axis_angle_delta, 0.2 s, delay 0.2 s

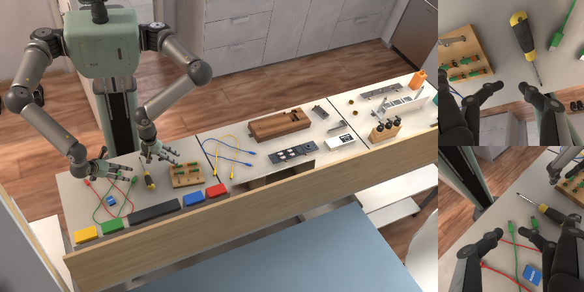R 490 -35 119, -53 41 -74, 59 81 3, 26, tips 0 -23 145, 23 95 135, 0 20 146, -23 99 132. L 459 161 101, -10 11 -99, -32 -95 -7, 25, tips 0 23 145, 23 -102 129, 0 -21 146, -23 -102 129. Base. Camera 1575 116 1558, -61 19 -77, 20 98 7

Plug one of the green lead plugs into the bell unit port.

right position: -1.1 1.0 -5.8; rotation: 0.20 -0.03 0.98 2.6; gripper: 2.6; thumb: 0.0 0.0 0.0; index: 0.0 0.4 -0.4; middle: 0.0 0.1 0.0; ring: 0.0 0.4 -0.3
left position: 0.0 -0.9 -0.7; rotation: 0.10 0.08 -0.99 20.7; thumb: 0.0 0.0 0.0; index: 0.0 0.0 0.0; middle: 0.0 0.0 0.0; ring: 0.0 0.0 0.0
base: 0.0 0.0 0.0
